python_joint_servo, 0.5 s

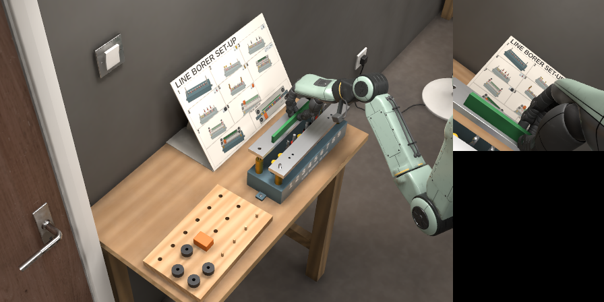R joints 36 -4 123 23 -70 -24, 533 -197 179, 30 -3 -95, 94 -15 30, 3, tips 20 45 148, 31 67 150, 9 67 150, -13 52 68. Torso joints 721. Base. Camera 71 1035 1426, 33 -59 -73, -87 -49 0
arm.servo_j([0.620, -0.068, 2.151, 0.409, -1.217, -0.424])
arm.gripper.move(0.003)
arm.move_thumb(0.020, 0.045, 0.148)
arm.move_index(0.031, 0.067, 0.150)
arm.move_middle(0.009, 0.067, 0.150)
arm.move_ring(-0.013, 0.052, 0.068)
torso.move(0.721)
base.move(0.000, 0.000, 0.000)

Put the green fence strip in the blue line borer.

arm.servo_j([0.620, -0.082, 2.134, 0.415, -1.187, -0.437])
arm.gripper.move(0.000)
arm.move_thumb(0.022, 0.065, 0.141)
arm.move_index(0.029, 0.057, 0.146)
arm.move_middle(0.008, 0.056, 0.144)
